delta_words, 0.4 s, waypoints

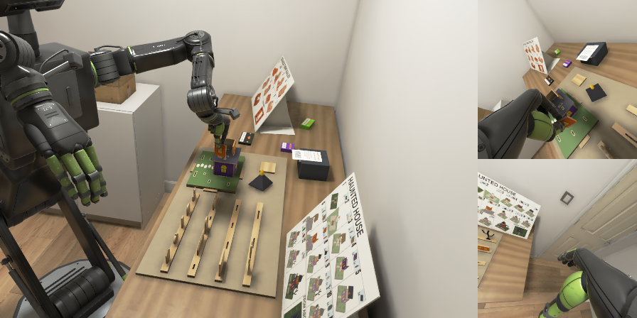R -253 378 528, 0 100 0, 83 0 -56, 96, tips 15 -12 123, 21 106 124, 4 106 125, -13 107 122, -28 104 102. L -22 601 1084, 1 100 3, -43 3 -90, 0, tips 15 -39 124, 17 -54 125, 7 -44 69, -10 -41 61, -21 -40 56. Base. Camera 806, 3 52 86, 100 -7 0

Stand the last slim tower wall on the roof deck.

R right 0 tipaway 0 L right 15 down 13 away 107 tipaway 1 ccw 18t501495498i501505498m500500500r500500500l500500500 B500500500
